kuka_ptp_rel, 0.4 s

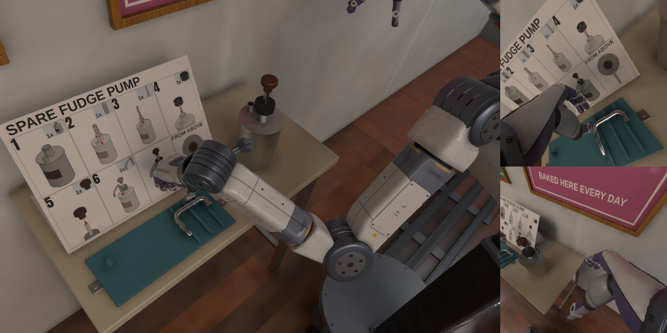R joints 83 9 -60 95 77 -79 54, 476 149 355, -33 32 -89, 80 60 -8, 96, tips 15 -12 123, 21 106 124, 4 106 125, -13 107 122, -28 104 102. L joints -16 32 73 100 49 -91 -28, 245 687 102, 0 0 -100, -92 -39 0, 24, tips 15 -28 125, 23 -67 125, 6 -66 125, -10 -40 66, -22 -39 60. Torso joints 707. Base. Camera -247 801 796, 57 -31 -76, -34 -93 13

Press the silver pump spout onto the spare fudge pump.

L: PTP_REL {A1 -0.02, A2 -2.29, A3 -1.24, A4 -1.53, A5 -0.85, A6 3.30, A7 -2.06}
L: GRIP(24.0)
